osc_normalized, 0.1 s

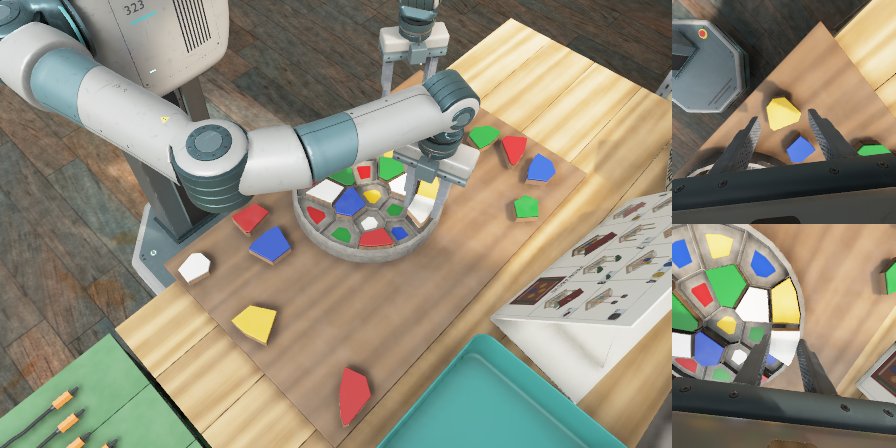R 648 135 90, 0 0 -100, 96 28 0, 43. L 426 347 71, 0 0 -100, 59 81 0, 76. Base. Camera 917 -364 879, -38 38 -84, 71 70 0

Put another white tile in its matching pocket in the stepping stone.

[0.001, 0.000, -0.027, 0.000, 0.000, 0.000, 0.49, -0.001, 0.000, -0.039, 0.000, 0.000, 0.000, -0.18, 0.000, 0.000, 0.000]
